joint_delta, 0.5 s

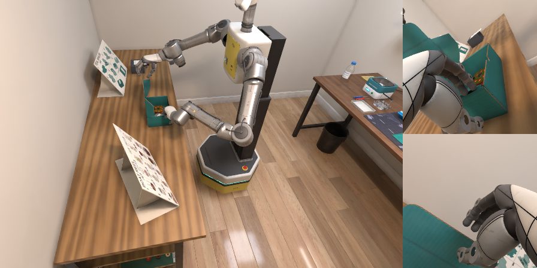R joints 58 30 -60 120 6 -100 78, 653 -24 313, 42 -1 -91, 91 -1 42, 36, tips 14 25 134, 25 76 135, 6 77 135, -11 44 71. L joints 21 53 -40 118 83 -37 -38, 532 132 83, 17 -38 -91, -23 88 -41, 46, tips 14 -20 134, 26 -82 136, 7 -82 135, -11 -43 72. Torso joints 745. Base. Camera 654 1252 1022, -21 -69 -69, -97 24 6

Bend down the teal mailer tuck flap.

R489501491481488526504484t501506500i500490500m500490500r500500500 L500497497493501500494499t500500500i501500500m500500500r500500500 B500500500
